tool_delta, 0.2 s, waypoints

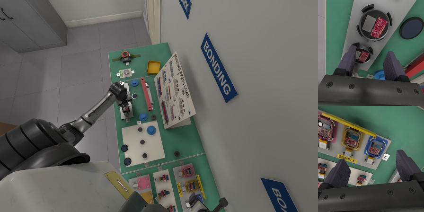R 200 728 -229, 16 98 9, 71 -5 -70, 94. L -226 793 330, 1 100 -2, 90 0 44, 57. Base. Head 41 69. Camera 845, 0 93 36, 100 0 0

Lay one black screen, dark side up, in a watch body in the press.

R500500500 L517527501500501461500 B500500500
